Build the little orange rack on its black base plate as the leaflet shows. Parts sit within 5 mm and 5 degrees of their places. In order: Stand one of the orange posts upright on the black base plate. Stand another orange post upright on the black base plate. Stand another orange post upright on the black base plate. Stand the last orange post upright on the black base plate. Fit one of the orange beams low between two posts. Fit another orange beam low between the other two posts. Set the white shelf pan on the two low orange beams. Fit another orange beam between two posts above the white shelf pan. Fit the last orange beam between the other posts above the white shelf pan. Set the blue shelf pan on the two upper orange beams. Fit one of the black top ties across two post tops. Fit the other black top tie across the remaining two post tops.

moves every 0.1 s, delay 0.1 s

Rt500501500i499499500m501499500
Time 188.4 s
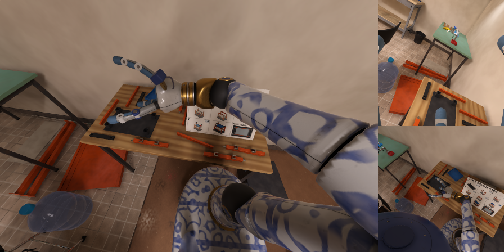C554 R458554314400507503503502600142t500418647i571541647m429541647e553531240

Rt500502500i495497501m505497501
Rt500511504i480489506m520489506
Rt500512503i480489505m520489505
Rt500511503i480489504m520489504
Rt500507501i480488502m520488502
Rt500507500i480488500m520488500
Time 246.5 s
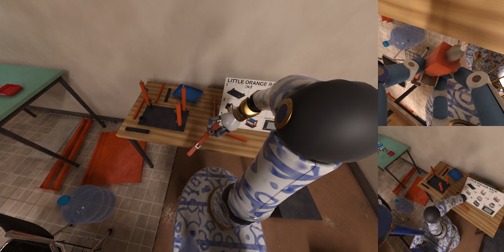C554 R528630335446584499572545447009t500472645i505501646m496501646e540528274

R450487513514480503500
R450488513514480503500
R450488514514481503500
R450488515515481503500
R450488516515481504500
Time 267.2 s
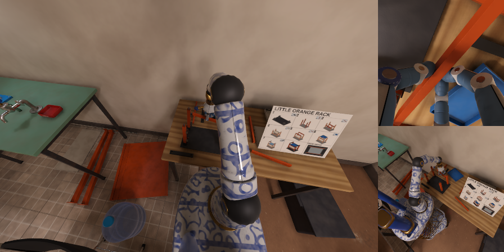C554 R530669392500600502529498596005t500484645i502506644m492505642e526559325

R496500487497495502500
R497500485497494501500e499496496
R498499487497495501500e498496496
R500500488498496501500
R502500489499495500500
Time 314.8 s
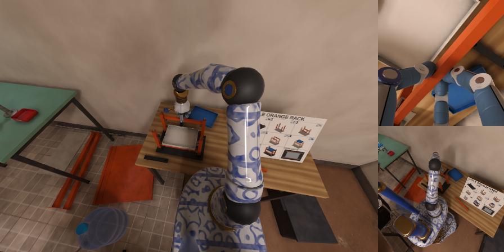C554 R488648372500600498506502600005t500484646i502506644m492506643e531547315

R499513501
R500508500
hold
hold
R500502500
Rt500522487i478483479m522487483
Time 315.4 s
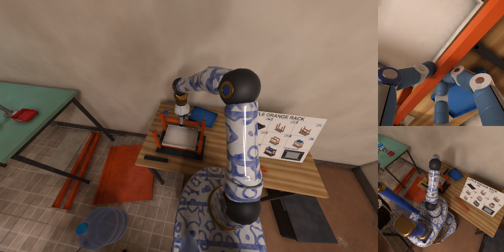C554 R488652372500600498506502600005t500484645i502506644m492506643e530549317

Rt500508496i492494494m508495495
Rt500499500i501500500m500500501
Rt500499500i501500500m499501500
Rt500498500i501500500m499501500
Ri501500499m498501499
Rt500495500i507502500m495502500
Rt500489500i518507501m491505502
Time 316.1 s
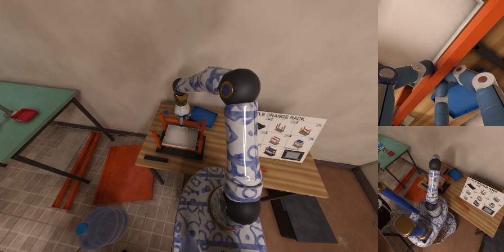C554 R488653372500600498506502600012t500481646i504508645m489507644e530549317

R500500500i521507501m490505502
Rt500495500i514504501m492504502
Rt500501501i505501501
Ri500499501
hold
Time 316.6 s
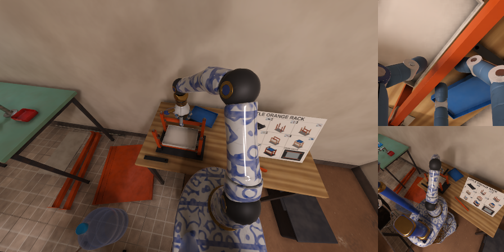C554 R488653372500600498507502600037t500472647i523514646m479513646e530549317

Rt500501500m499500501
hold
R500498500
R500489500
R501477500
R505467500499501500500
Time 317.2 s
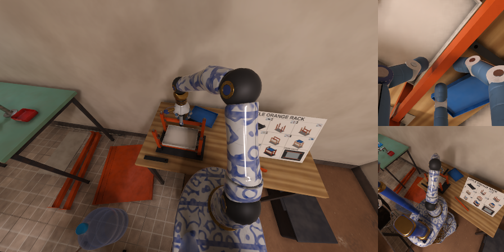C554 R488650372500600498507502600036t500474647i522513647m478513647e531549316

R512463501498502499500
R526467501496503499500
R539473500495505499500
R546479498496505499500
R548483496497505499500
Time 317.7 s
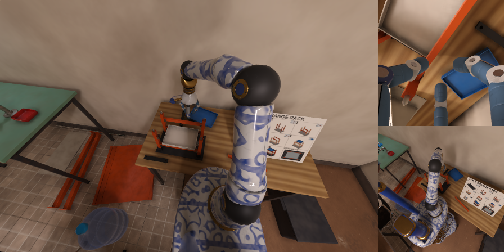C554 R501633372501600493512507599036t500474647i522513647m478513647e535543310

R549488494497506499500
R550492492498506499500
R548497491499505499500e517493486
R543500490499505499500
R535503492499504499500
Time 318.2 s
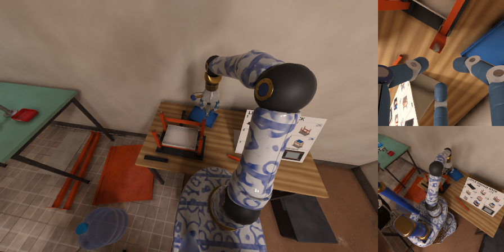C554 R527629368501599490522510597036t500474647i522513647m478513647e545538302

R524503495500503499500
R513502497
hold
R500500500
hold
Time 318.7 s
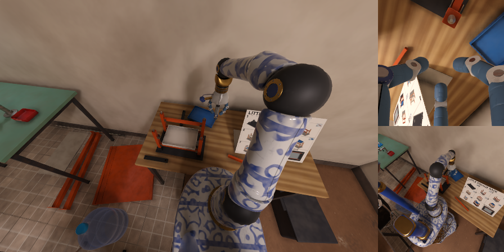C554 R535630366501599490526510596036t500474647i522513647m478513647e548537298

B499500500
B491501500
B476503500
B461505500
B451506500
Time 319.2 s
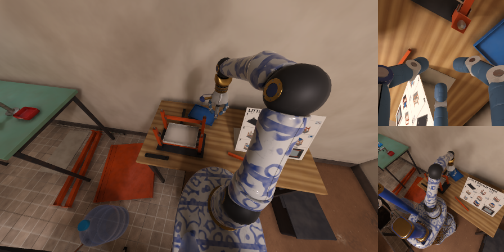C554 R535630366501599489526510596036t500474647i522513647m478513647e548537300

B448506499
B453506499
B463505500
B479503500
hold
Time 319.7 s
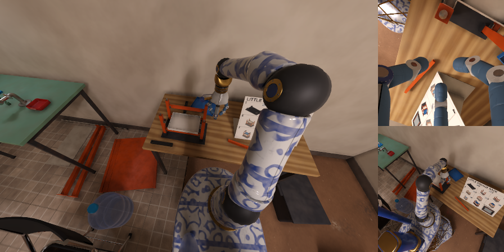C554 R535629367501599490526509596036t500474647i522513647m478513647e548537300

hold
hold
hold
hold
hold
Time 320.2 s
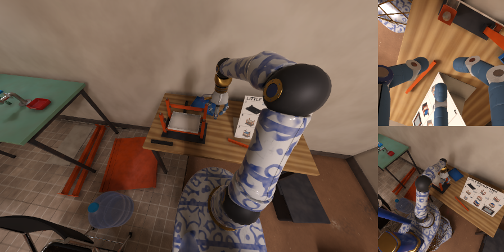C554 R535630366501599490526510596036t500474647i522513647m478513647e548537299

hold
hold
R511504498500501500500
R524509495501502500500
R535515492502504500500
R541521491502505500500
